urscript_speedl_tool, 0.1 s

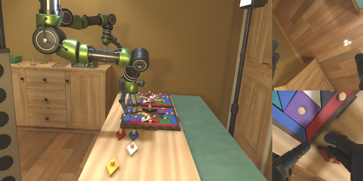R -15 342 936, 7 100 -7, 69 -9 -72, 24, tips 0 -21 146, 12 20 146, -12 20 146. L -153 171 1657, 34 88 34, -61 48 -63, 126, tips 0 75 145, 12 -74 147, -12 -74 147. Base. Camera 427, 1 25 97, 100 -4 0

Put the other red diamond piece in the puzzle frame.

speedl(in_tool([-0.153, 0.090, 0.052, -0.03, -0.11, 0.58]), a=5) # right
rq_move(207) # right
set_thumb([0.000, 0.000, 0.000]) # right
set_index([0.000, 0.000, 0.000]) # right
set_middle([0.000, 0.000, 0.000]) # right
speedl(in_tool([-0.002, -0.002, 0.004, 0.00, 0.00, 0.00]), a=5) # left
rq_move(0) # left
set_thumb([0.000, 0.000, 0.000]) # left
set_index([0.000, 0.000, 0.000]) # left
set_middle([0.000, 0.000, 0.000]) # left
set_base([0.000, 0.000, 0.00])
